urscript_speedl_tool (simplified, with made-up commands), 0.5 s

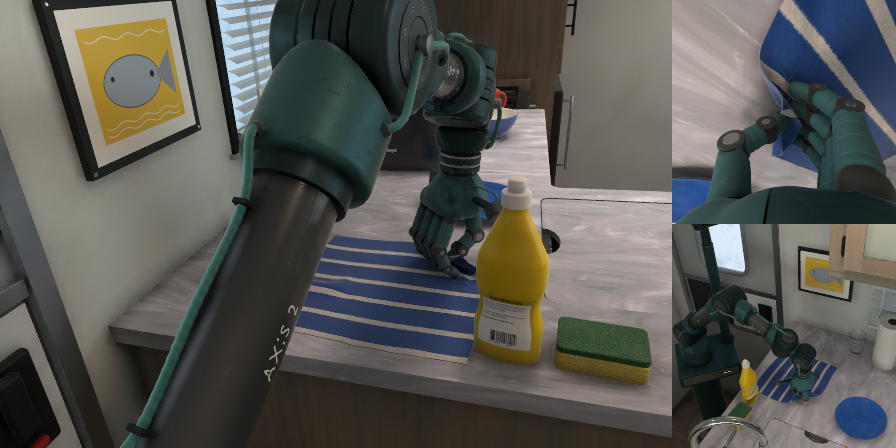R 148 405 723, -9 100 -3, -93 -10 -36, 0, tips 0 -3 137, 35 13 144, 12 13 144, -12 13 144, -35 13 144. Camera 1331, -3 41 91, 100 8 0

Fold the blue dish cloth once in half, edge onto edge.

speedl(in_tool([0.001, 0.001, -0.003, -0.01, 0.00, 0.00]), a=5)
rq_move(255)
set_thumb([0.000, 0.010, -0.001])
set_index([0.000, -0.010, 0.000])
set_middle([0.000, -0.010, -0.002])
set_ring([0.000, -0.010, 0.000])
set_little([0.000, -0.011, 0.000])
